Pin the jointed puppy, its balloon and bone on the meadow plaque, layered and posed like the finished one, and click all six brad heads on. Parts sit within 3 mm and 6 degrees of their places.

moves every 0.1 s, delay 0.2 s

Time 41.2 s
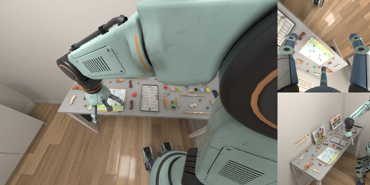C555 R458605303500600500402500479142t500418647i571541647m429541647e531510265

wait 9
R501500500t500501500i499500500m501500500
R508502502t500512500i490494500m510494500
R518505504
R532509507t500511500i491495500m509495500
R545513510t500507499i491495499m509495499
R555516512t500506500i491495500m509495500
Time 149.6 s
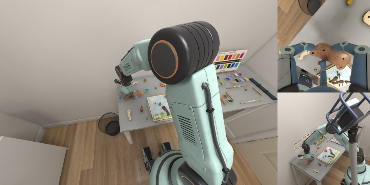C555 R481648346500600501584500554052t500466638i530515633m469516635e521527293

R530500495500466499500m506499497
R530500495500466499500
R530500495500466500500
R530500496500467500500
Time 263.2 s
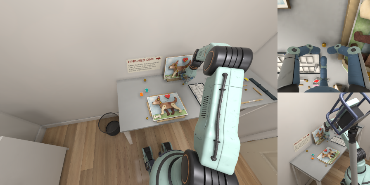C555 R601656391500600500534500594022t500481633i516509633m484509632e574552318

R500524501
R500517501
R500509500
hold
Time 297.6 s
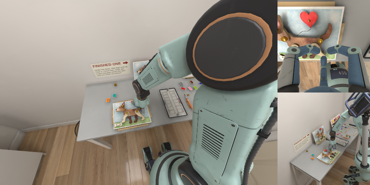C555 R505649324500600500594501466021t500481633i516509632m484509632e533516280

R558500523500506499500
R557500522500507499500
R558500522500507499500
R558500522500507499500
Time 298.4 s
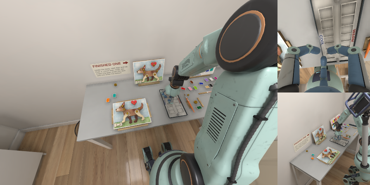C555 R553648342499600500587501450022t500481633i516509632m484509632e550517287

R557500522501506499500
R558500522500506499500
R557501522500506499500
R550504520500505499500
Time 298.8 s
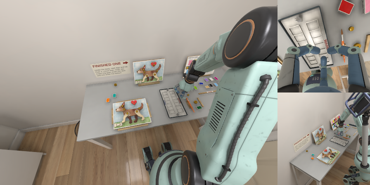C555 R581649353499600500580501441022t500481633i516509632m484509632e560522294

R540508516500503499500
R524514509
R510518504
R502512501
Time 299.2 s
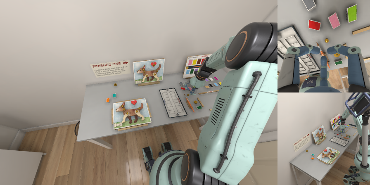C555 R601651361499600500577500436022t500481633i516509632m484509632e570530301

hold
R500500500
hold
R500502501
R500513501
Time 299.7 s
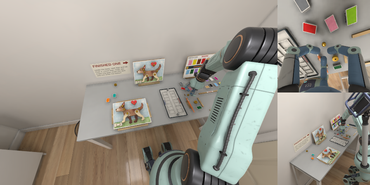C555 R603655361500600500577500436022t500481633i516509632m484509632e573533304

R500524501
R500524501
R500517501
R500509500
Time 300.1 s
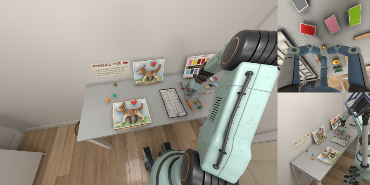C555 R603661362500600500577500436022t500481633i516509632m484509632e574536307

hold
hold
hold
Rt500506500i496498500m504498500
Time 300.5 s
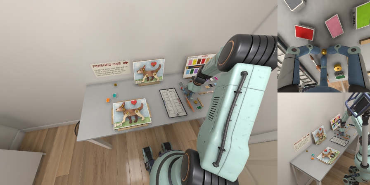C555 R603666362500600500577500436022t500481633i516509632m484509632e574539309

hold
Rm504498500
Rt500504500i496498500m504498500
Rt500504500i496498500m504497500
Rt500504500i496498500m504497500
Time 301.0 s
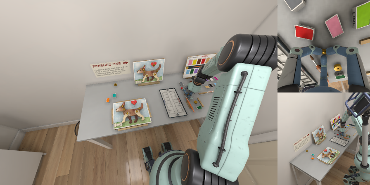C555 R603666362500600500577500436012t500487633i513507632m487507632e574539309

Rt500500499i499500500m501499500
Rt500502498i497498497m503498497
hold
hold
hold
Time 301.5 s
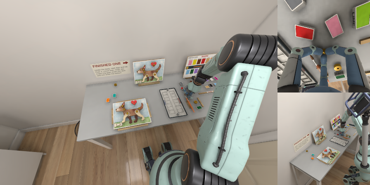C555 R603665362500600500577500436009t500488633i511507633m489506633e574539309

R500495500i497498498
R500489500
R500478500
R498469500
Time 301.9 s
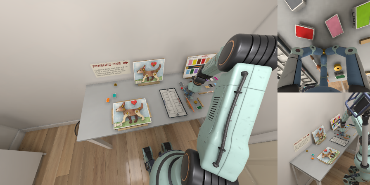C555 R603665362500600500577500436009t500488633i512507633m489506633e574539308

R490468498500499500500
R480473496500498500500
R464484492500495500500
R451494490500492500500
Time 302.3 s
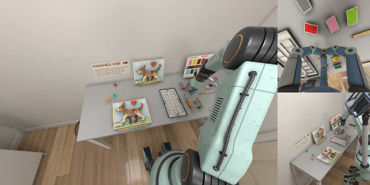C555 R601653361500600500577500436009t500488633i512507633m489506633e571532303

R442498489500490500500
R438500488499489500500
R437500488499489501500
R437500488500489501500
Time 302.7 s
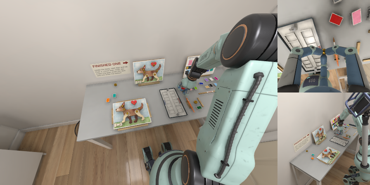C555 R581649357500600501583500445009t500488633i512507633m489506633e561525297

R438500488500489501500
R438500488500489501500
R438500488499489501500
R438500488499489501500
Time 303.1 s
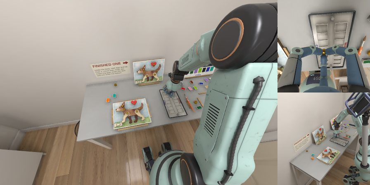C555 R553649352501600501592500460009t500488633i512507633m489506633e550521293

R436500488500489501500
R436500488500488501500
R436500488500488501500
R437501488500490501500
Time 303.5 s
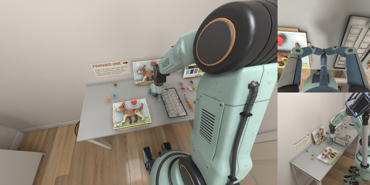C555 R526649346500600500597500476009t500488633i512507633m489506633e540520290

R443502489500493501500
R450503490499495501500
R466508495
R484512498
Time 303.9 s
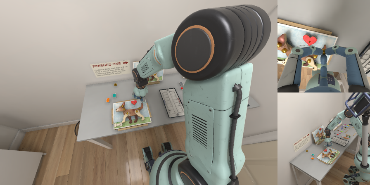C555 R499649341500600500600500491009t500488633i512507633m489506633e530522289

R495508499
R499502500
hold
hold
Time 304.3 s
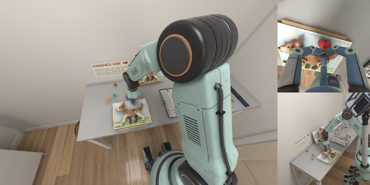C555 R489652339500600500600500493009t500488633i512507633m489506633e524525291

R501506500
R501512500
R500511500
R500506500
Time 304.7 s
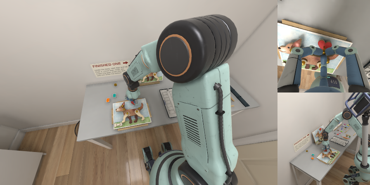C555 R489653339499600500600501493009t500488633i512507633m489506633e524525292

R500504500501500500500
R500505500
R500506500
R500507500
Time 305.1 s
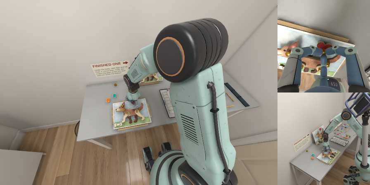C555 R490657339500600500600500493009t500488633i512507633m489506633e523527294

R500508500
R500512500
R500514500
R500516500
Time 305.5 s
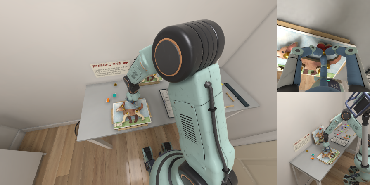C555 R489658339499600501600501493009t500489632i512507632m488507632e522528295

R500516500499500499500
R501514500
R501508500
R501503500
